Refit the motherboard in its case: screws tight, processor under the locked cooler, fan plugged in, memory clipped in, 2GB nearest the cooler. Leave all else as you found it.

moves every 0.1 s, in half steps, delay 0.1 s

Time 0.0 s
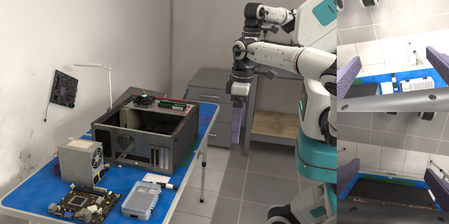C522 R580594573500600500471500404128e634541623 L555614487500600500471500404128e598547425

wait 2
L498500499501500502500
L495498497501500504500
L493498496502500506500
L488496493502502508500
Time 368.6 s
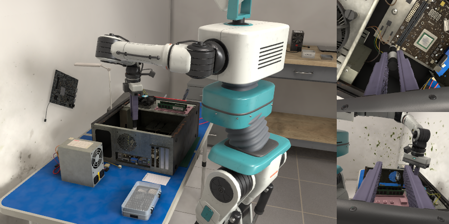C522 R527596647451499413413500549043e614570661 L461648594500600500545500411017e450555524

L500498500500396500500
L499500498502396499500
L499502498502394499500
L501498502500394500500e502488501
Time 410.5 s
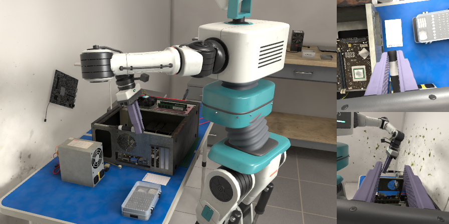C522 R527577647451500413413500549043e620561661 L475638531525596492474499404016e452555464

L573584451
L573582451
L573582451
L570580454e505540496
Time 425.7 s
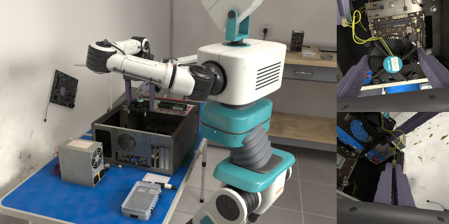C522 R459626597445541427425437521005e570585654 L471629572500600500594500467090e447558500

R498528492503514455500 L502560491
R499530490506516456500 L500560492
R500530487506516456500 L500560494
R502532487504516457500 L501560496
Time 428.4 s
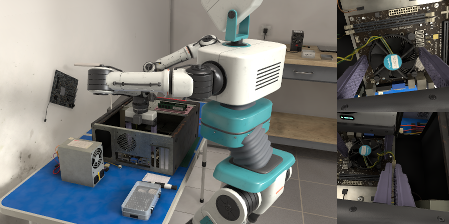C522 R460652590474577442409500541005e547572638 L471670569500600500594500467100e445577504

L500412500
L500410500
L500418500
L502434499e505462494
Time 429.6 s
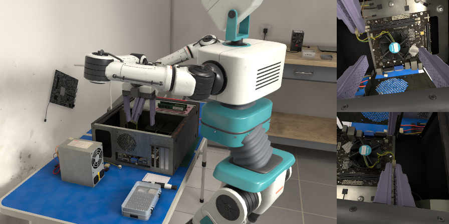C522 R460652591474577442409500541005e547572638 L469641571504599510594500466100e446564495

L474474531550506479460
L474478533551504481460
L473486533549504481460
L473494533549504481500
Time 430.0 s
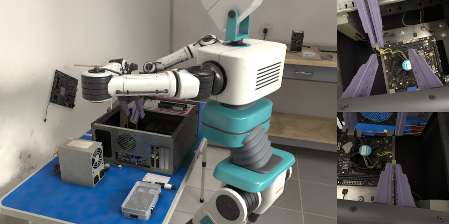C522 R460652590474577442409500541005e547572638 L464637578520587545592499462052e448571474

L475502535549504481500
L484514538536502487500
L494524542523502493500
L505524538511502497500
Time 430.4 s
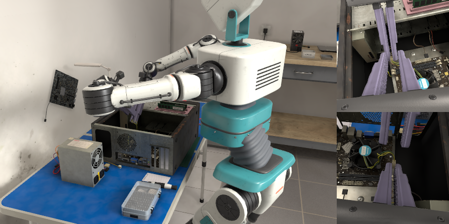C522 R460652590474577442409500541005e547572638 L459638586531567568591500459020e451579467

L509522524
L508512512
L503504503
hold
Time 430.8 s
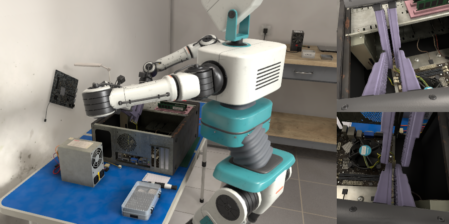C522 R460652590474577442409500541005e547572638 L460642591532564570591500459020e450582471

hold
L498504501e499496502
L498510499e499496502
L496516495
L495520491
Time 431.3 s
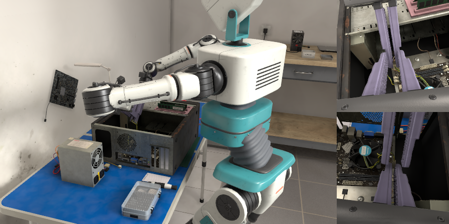C522 R460652590474577442409500541005e547572638 L460643591532564570591500459020e450582472

L495522489
L495522489
L495520491
L498518492
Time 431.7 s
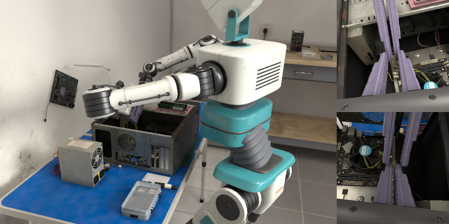C522 R460652590474577442409500541005e547572638 L459647589532564570591500459020e450583471

hold
L501508496
hold
hold
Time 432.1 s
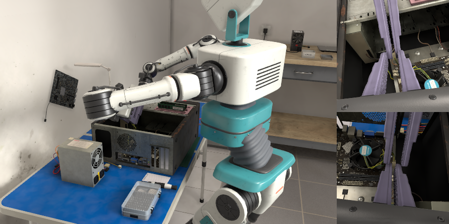C522 R460652590474577442409500541005e547572637 L459649588532564570591500459020e450584470

hold
L501506496498500501480
hold
hold
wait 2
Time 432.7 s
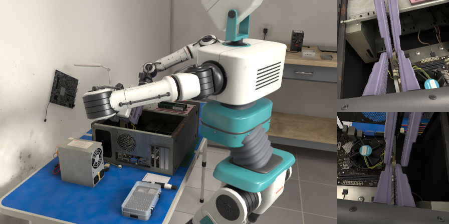C522 R460652590474577442409500541005e547572637 L459649588531564570591500459010e450584470

hold
hold
hold
R501496502498500501511
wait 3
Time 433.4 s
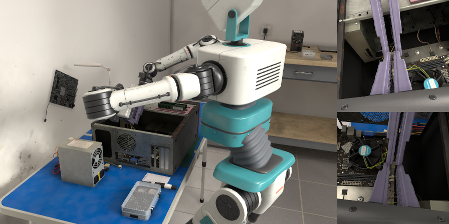C522 R460652590473577442409500541016e547572638 L459650588531565570591500459005e450584470

hold
hold
hold
R508474519
R518446538 L500502500496500501500
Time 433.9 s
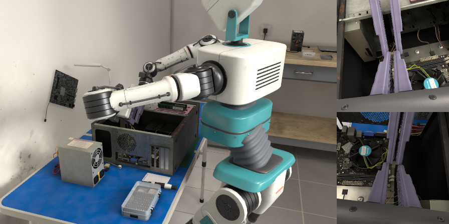C522 R460651591474577441409500541016e547572638 L459650588531565570591500459005e450584470

R521424550e533450526 L502510499480498508500
R524412551e536444523 L499520498460496514500
R523404549e534442517 L494522495451494519500
R525402547e536450516 L491522492448492522500
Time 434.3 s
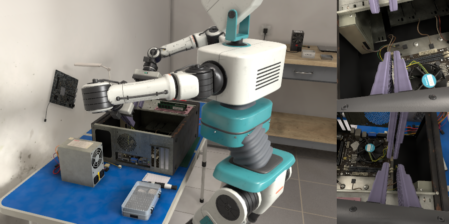C522 R465634602473577442409499542016e554562643 L459653587525579556592499460005e448580476

R538412549494500502500e552466528 L491520490448492522500
R554426555485502507500e572484543 L491520492450494521500
R571444556474502512500e592508556 L495528491449496519500
R581458555467502516500 L498536488451496519500
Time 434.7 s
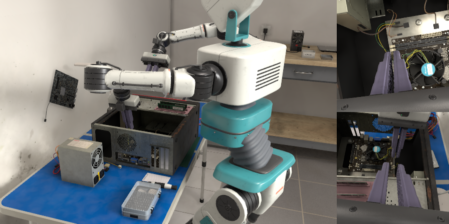C522 R475615613469571437410499543016e566554650 L457658586509597522594499465005e445572495

R587470553463502517500 L503544489467498514500
R589470552463502517500 L506548492481500508500
R588468555465502517500 L506542494492500502500
R588468557465502515500e584540514 L503530497
